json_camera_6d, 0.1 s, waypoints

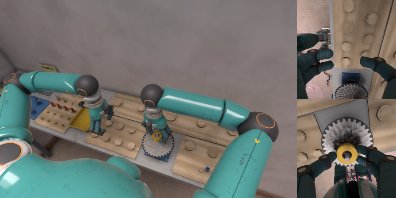R 33 144 705, 9 66 75, 85 34 -41, 37, tips 0 -27 145, 12 26 146, -12 26 146. L -181 112 746, 8 67 74, 37 -71 60, 45, tips 0 32 130, 12 -30 131, -12 -31 131. Base. Camera 749, -10 -66 -74
{"right": {"position": [0.033, 0.144, 0.705], "rotation": [0.526, -0.670, 0.524, 0.845, 0.343, -0.410], "gripper": 0.037, "thumb": [0.000, -0.027, 0.145], "index": [0.012, 0.026, 0.146], "middle": [-0.012, 0.026, 0.146]}, "left": {"position": [-0.181, 0.112, 0.746], "rotation": [-0.927, -0.224, 0.302, 0.367, -0.712, 0.599], "gripper": 0.045, "thumb": [0.000, 0.032, 0.130], "index": [0.012, -0.030, 0.131], "middle": [-0.012, -0.031, 0.131]}, "base": [0.000, 0.000, 0.000]}

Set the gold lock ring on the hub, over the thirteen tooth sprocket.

{"right": {"position": [0.034, 0.146, 0.708], "rotation": [0.540, -0.664, 0.517, 0.836, 0.354, -0.419], "gripper": 0.021, "thumb": [0.000, -0.021, 0.144], "index": [0.012, 0.021, 0.145], "middle": [-0.012, 0.021, 0.145]}, "left": {"position": [-0.181, 0.112, 0.746], "rotation": [-0.925, -0.218, 0.310, 0.369, -0.711, 0.599], "gripper": 0.046, "thumb": [0.000, 0.033, 0.130], "index": [0.012, -0.031, 0.131], "middle": [-0.012, -0.031, 0.131]}, "base": [0.000, 0.000, 0.000]}
